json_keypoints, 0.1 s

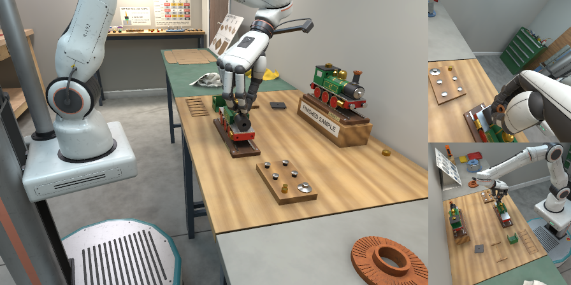R 477 -227 984, 1 -1 -100, -95 -30 0, 5, tips 21 53 176, 34 78 178, 9 80 178, -15 60 80, -31 60 72. Base. Camera 89 -829 1260, 39 79 -48, 90 -44 1
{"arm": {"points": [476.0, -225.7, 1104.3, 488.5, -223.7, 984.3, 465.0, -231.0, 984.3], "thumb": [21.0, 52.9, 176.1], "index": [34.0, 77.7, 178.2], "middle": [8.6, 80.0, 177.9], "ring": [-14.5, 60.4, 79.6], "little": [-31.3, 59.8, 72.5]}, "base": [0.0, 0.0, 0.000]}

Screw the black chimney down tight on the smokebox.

{"arm": {"points": [478.3, -228.4, 1104.4, 488.0, -229.4, 984.4, 468.1, -226.9, 984.5], "thumb": [23.7, 72.0, 169.3], "index": [31.3, 67.5, 174.4], "middle": [7.9, 70.0, 172.7], "ring": [-14.8, 60.8, 79.2], "little": [-30.8, 59.7, 72.5]}, "base": [0.1, 0.1, 0.000]}
